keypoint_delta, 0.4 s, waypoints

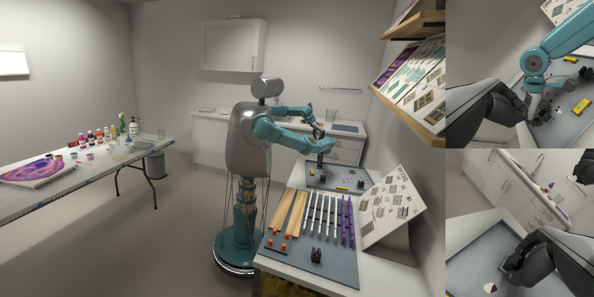R 727 694 1564, 0 100 0, 28 0 96, 42, tips 15 18 124, 21 75 125, 4 75 125. L 685 527 1579, 0 100 0, -93 0 37, 0, tips 14 -42 123, 21 -50 125, 4 -49 124. Base. Camera 738, 1 36 93, 100 -3 0

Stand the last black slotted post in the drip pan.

R506437472498500496503500505t500500500i500500500m500500500 L500499500t502489496i499509496m500503499 B499500500
